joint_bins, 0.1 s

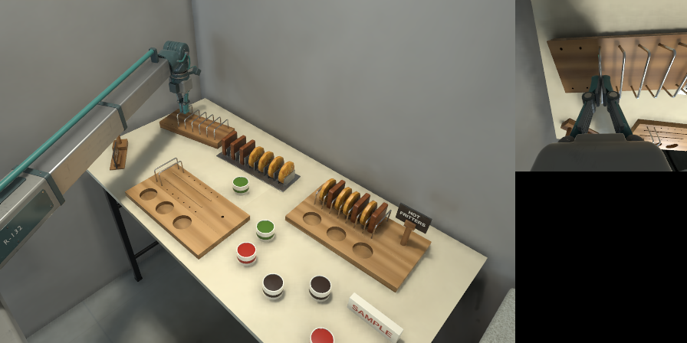R joints -26 94 261 261 0 -94 12, 931 426 863, 0 0 -100, 24 -97 0, 3. Torso joints 531. Base. Camera 224 -673 1636, 54 54 -65, 70 -71 0

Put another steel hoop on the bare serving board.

128 132 128 128 128 124 128 0 128 128 128 128
